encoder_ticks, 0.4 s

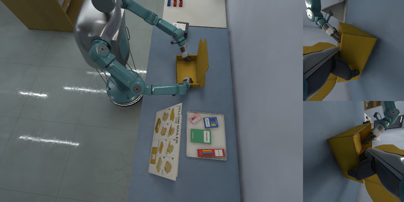R joints 58 25 -34 52 83 -60 -113, 678 -212 830, 61 7 -79, -11 99 0, 5, tips 16 39 124, 21 59 125, 4 58 125. L joints 54 12 -48 71 46 -46 -60, 651 33 830, 61 7 -79, -11 99 0, 5, tips 15 -36 124, 21 -55 125, 4 -56 125. Torso joints 277. Base. Camera 478 -779 1920, -7 35 -93, 99 13 -3
2711,2327,1656,2641,2993,1370,768,5,16,39,124,21,59,125,4,58,125,2668,2190,1497,2856,2566,1522,1365,5,15,-36,124,21,-55,125,4,-56,125,277,0,0,2048

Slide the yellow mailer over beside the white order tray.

2706,2332,1656,2657,2991,1371,777,0,17,52,119,21,51,122,4,54,123,2665,2193,1497,2867,2561,1520,1371,0,16,-50,119,20,-45,122,4,-51,123,277,88,6,2049
